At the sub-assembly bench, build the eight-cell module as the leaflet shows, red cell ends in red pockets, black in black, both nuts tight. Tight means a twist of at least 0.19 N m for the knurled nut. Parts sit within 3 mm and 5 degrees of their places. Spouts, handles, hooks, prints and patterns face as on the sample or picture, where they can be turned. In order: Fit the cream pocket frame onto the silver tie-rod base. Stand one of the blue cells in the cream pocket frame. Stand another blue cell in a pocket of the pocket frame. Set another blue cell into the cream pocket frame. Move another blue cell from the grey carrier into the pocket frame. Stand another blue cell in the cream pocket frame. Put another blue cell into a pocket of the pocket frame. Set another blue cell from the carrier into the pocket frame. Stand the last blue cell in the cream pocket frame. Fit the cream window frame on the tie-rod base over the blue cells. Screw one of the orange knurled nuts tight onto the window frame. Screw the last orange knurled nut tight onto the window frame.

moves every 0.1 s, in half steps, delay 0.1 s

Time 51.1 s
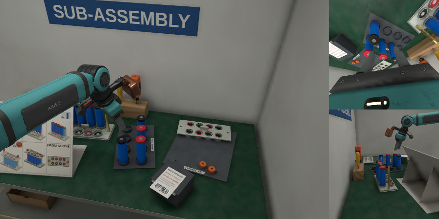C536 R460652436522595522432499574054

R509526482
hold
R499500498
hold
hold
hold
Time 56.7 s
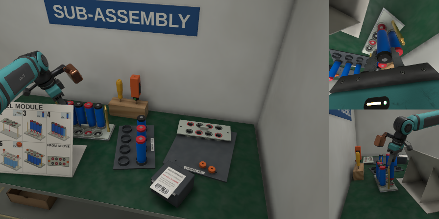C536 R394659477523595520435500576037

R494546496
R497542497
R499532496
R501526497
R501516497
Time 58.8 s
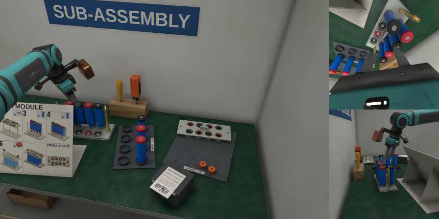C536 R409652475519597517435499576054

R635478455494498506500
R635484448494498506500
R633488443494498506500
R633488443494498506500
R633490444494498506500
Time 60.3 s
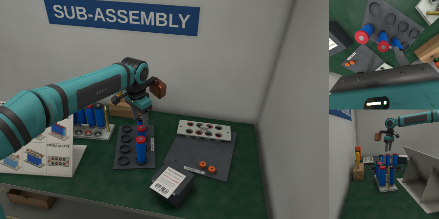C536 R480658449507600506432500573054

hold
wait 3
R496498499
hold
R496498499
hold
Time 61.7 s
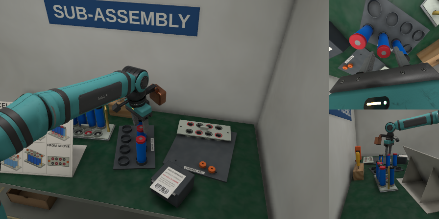C536 R480667449507600506432500573054

hold
hold
R497498499500500500460
R497498499500500500460
R497498499500500500460
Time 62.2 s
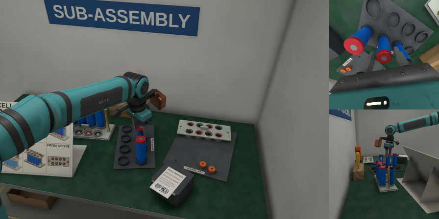C536 R480671449507600506432500573042

R499498498500500500463
hold
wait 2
R497474499500502500500
R494448500
R472420510500504500500
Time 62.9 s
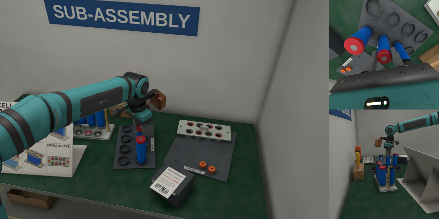C536 R480671449507600506432500573038

R443408517502504499500
R411418530502506499500
R388436536500508500500
R377456542500508500500
R371472544500508500500
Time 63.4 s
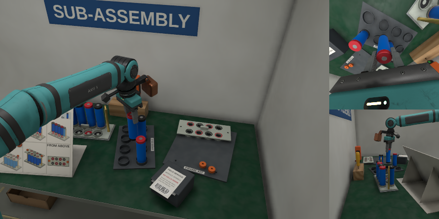C536 R468656453507600506435500576038

R369480544501508502500
R367484543501508502500
R367488545501508502500
R367490545500508500500
R369494544500508500500
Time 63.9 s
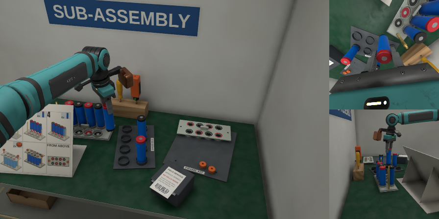C536 R443652462508600506439500579038

R369498542500508500500
R371508544501508502500
R375518542501508502500
R392530536
R414536527500504500500
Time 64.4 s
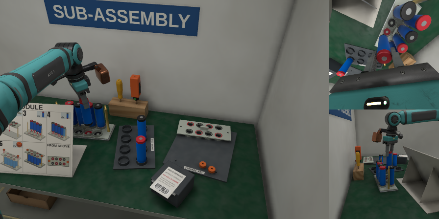C536 R417653471508600505444500583038

R446530516
R475516506500502500500
hold
hold
hold
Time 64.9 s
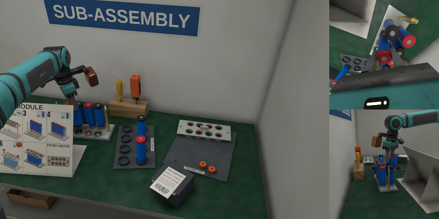C536 R405658475508600505445500584038

hold
hold
R504496499
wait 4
R495518497501502502500
R491538499
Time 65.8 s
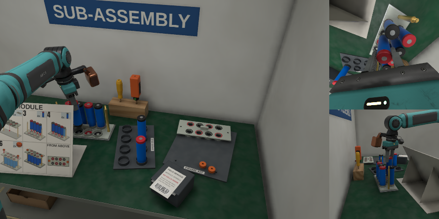C536 R406658475508600505445500584038

R491552499
R496548499
R499538498
R501530497
R501518497
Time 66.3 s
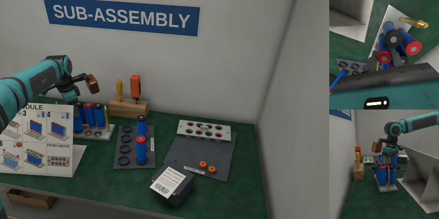C536 R404668475508600505446500584038

hold
hold
hold
R499500498500500500510
hold
hold
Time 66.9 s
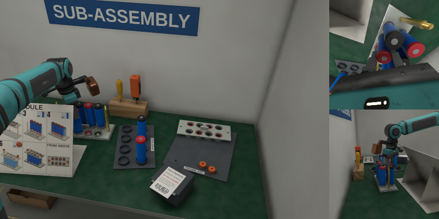C536 R404670475508600505446500584046

R501498497
R501480497
R503448497
R519418494501498497506
R546400487503496497500
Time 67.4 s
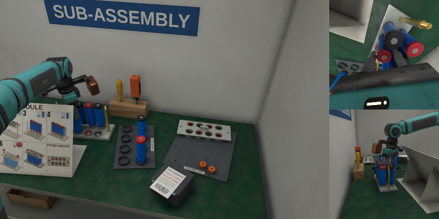C536 R404668475508600505446500584048

R576406474503494495500
R602420465504492494500
R615442453504492494500
R622460444504492494500
R623472433504494494500
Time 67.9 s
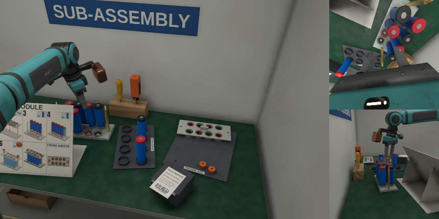C536 R419651471510599508443499582054

R621482427504494492500
R619488422504494492500
R617492420504492492500
R617494420504492492500
R617496422504492492500
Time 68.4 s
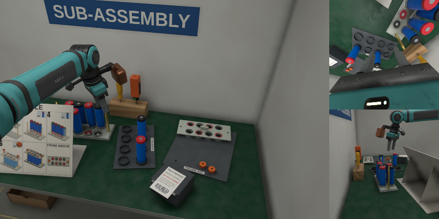C536 R443647457513598511439499579054

R618500424504494492500
R617504422504494494500
R615516423504494494500
R612528424506492494500
R598544435504494492500
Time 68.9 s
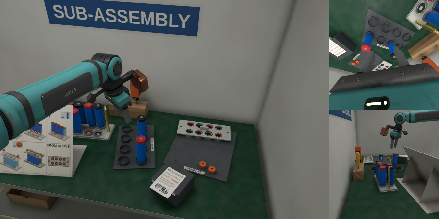C536 R467648442516598515435499576054

R574558452
R545556470
R522538484
hold
hold
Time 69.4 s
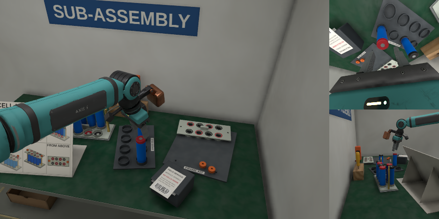C536 R481658433518597517433500574054

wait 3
R497498499
R496498499
hold
R496498499
hold
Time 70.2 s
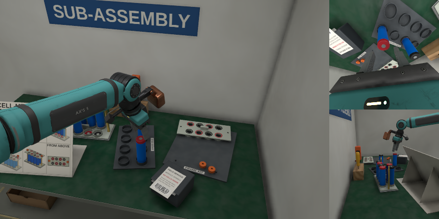C536 R481658433519597517433500574054

hold
R497528499
R499556498
R499574498
R499566498
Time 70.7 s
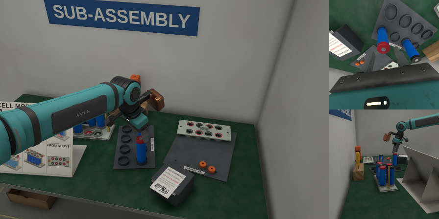C536 R481663433519597517433500574054

R497544499
hold
hold
R499498498500500500460
R499498498500500500460
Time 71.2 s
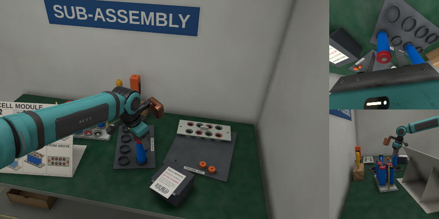C536 R481671433519597517433500574054

R499498498500500500460
R499498498500500500463
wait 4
R497472499
R494446502
R474420517
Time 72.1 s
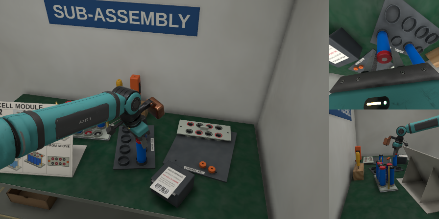C536 R481671433518597517433500574037

R451410536
R424420555
R407438567
R397458575
R392470581
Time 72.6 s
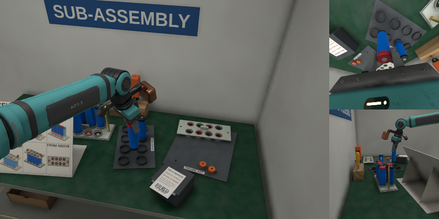C536 R471656440519597516433501574037

R388478582
R388482582
R388488582
R388494582
R390508581
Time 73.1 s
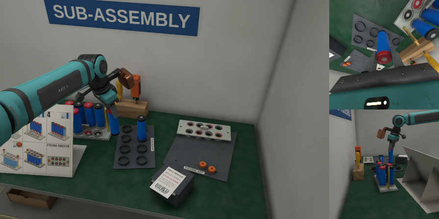C536 R450652456519597516433501574037

R395520578
R412538564
R432544548
R459536529
hold
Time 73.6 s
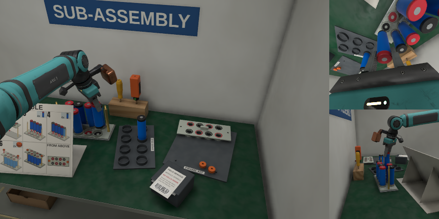C536 R430657471519597516433501574037

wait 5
R501496497
hold
hold
R499516498
R497534499501500502500
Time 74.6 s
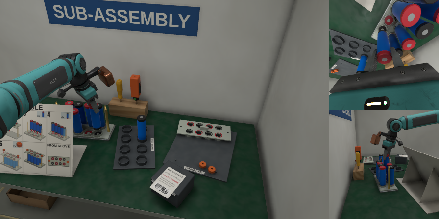C536 R428660473519597517433500574037

R496546499
R497540499
R499532498
R499526498
R499516498
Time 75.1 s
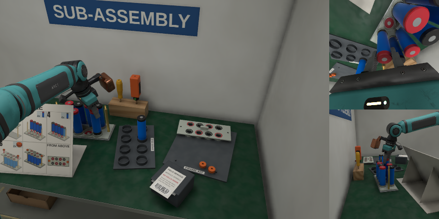C536 R427667473518597517433500574037

hold
hold
hold
hold
R501500497500500500510
hold
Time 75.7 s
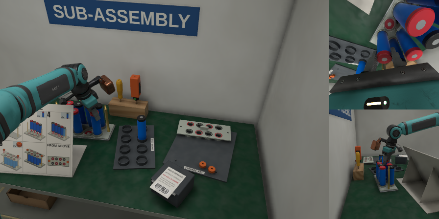C536 R427670473518597517433499574037

hold
R499498498
R499480498
R501450497
R518422496499500503507
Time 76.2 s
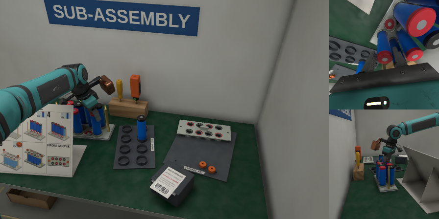C536 R427670473518597517433500574047

R546406491496498506500
R576410487494498506500
R602426484492498507500
R616444482492498507500
R626462481492498509500
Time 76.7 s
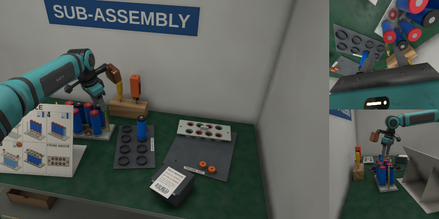C536 R437654472515598514432500574054

R630474479492496507500
R632486479494498506500
R631500481494498506500
R626518481494498506500
R609536484493498504500
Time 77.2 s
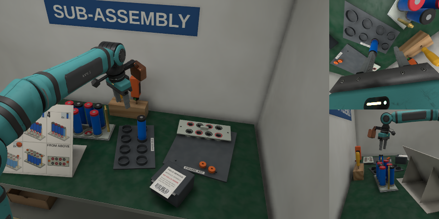C536 R462649468509599509431499572054

R582554487
R550550492
R525534494
hold
R501502497
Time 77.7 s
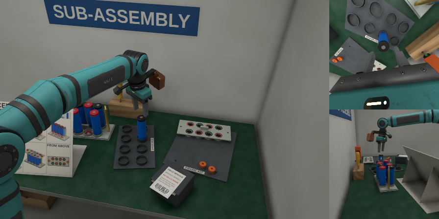C536 R479658466506600506430500572054

hold
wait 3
R496496499
hold
hold
hold
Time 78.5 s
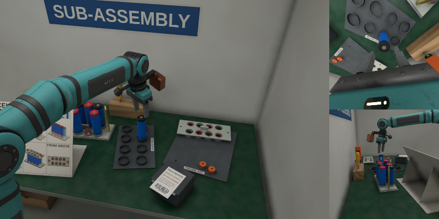C536 R479659466507600506430500572054

hold
R499528498
R499556498
R499574498
R497568499
R497542499
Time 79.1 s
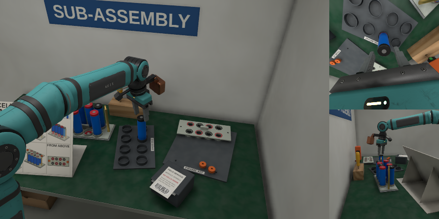C536 R479665466507600506430500572054

R497520499
hold
R499500498500500500460
R499498498500500500460
R499498498500500500460
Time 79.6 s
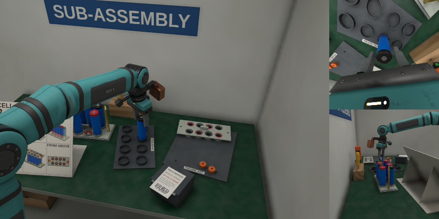C536 R479671466507600506430500572042

R499498498500500500490
R499498498500500500490
R499498498500500500490
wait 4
R497472499
R493446498
R477412499502502499500
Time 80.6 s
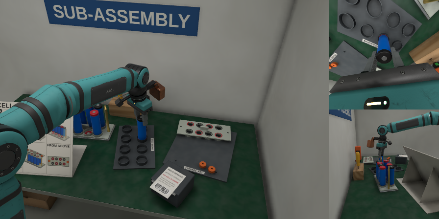C536 R479670466507600506430500572037

R456392500502506499500
R429392501502508499500
R408398502500508500500
R393410502500508500500
R387416502500508500500
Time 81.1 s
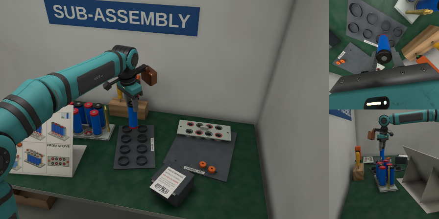C536 R468651467507600507433500575037

R382420502500508500500
R383424504501508502500
R380430507501508502500
R377436512501508502500
R373450518500508500500
